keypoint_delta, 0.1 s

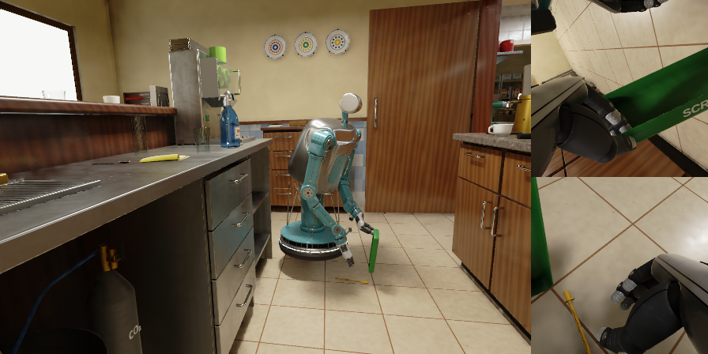R 480 853 1750, 31 83 47, 13 45 -88, 36, tips 15 22 124, 21 72 125, 4 72 125. L 634 686 1780, 83 47 -31, 44 -22 87, 0, tips 16 -40 124, 21 -53 125, 5 -53 124. Base. Camera 1026, -1 18 98, 100 4 0

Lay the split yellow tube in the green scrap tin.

R500502500501502496499498504t500500500i500500500m500500500 L498496499500500498499500498t501485494i499507497m500508496 B500500500
